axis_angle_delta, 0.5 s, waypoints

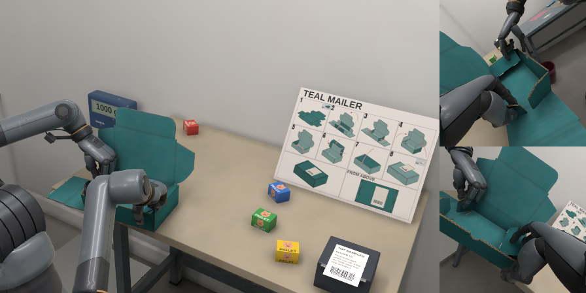R 521 -138 57, 15 14 -98, 98 14 17, 36, tips 17 12 123, 27 85 124, 6 44 76, -13 41 68. L 582 73 38, -4 -6 -100, -16 99 -5, 0, tips 11 -39 122, 24 -48 124, 6 -45 63, -14 -43 56. Base. Camera -275 -765 801, 78 41 -48, 49 -87 5

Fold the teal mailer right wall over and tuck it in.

right position: 1.1 -0.5 -0.3; rotation: -0.95 -0.14 -0.27 2.5; gripper: 3.3; thumb: 0.0 0.0 0.0; index: -0.1 -0.5 0.1; middle: 0.0 0.0 0.0; ring: 0.0 0.0 0.0
left position: -0.1 0.0 -1.3; rotation: 0.03 0.99 -0.13 1.9; thumb: 1.0 -3.5 -1.9; index: -0.3 3.4 -2.5; middle: 0.0 0.0 0.0; ring: 0.0 0.0 0.0
base: 0.0 0.0 0.0
